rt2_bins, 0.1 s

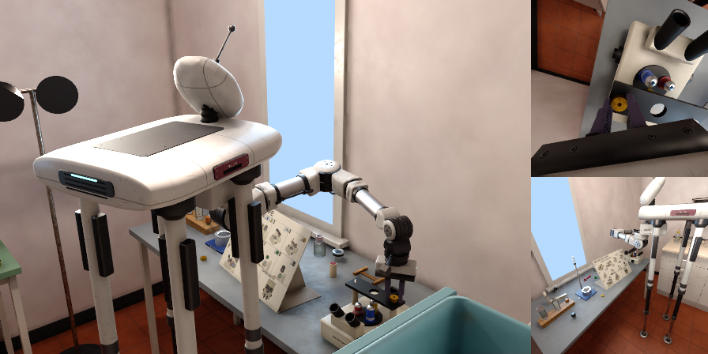R 385 -480 165, 0 0 -100, -23 97 0, 25. Base. Camera -938 -944 1026, 78 53 -33, 56 -83 -3

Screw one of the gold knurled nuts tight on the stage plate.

0 128 128 128 128 128 84 215 128 128 128
